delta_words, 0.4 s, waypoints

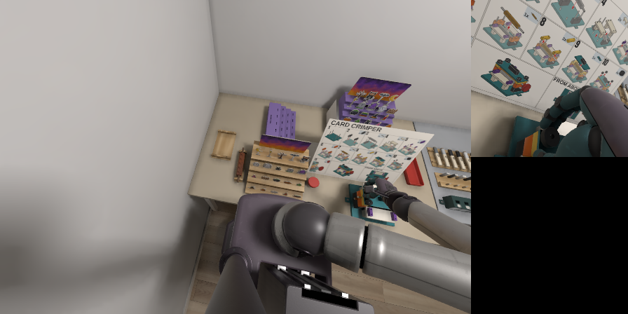R 579 768 195, 0 100 0, 48 0 88, 29, tips 16 27 125, 24 67 125, 8 74 126, -10 40 66, -22 39 60. Base. Camera 880, 0 90 43, 100 0 0

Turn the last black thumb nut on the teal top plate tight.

R right 10 away 4 tipaway 0 close 9t500507499i500497500m498496499l500500500 B500500499
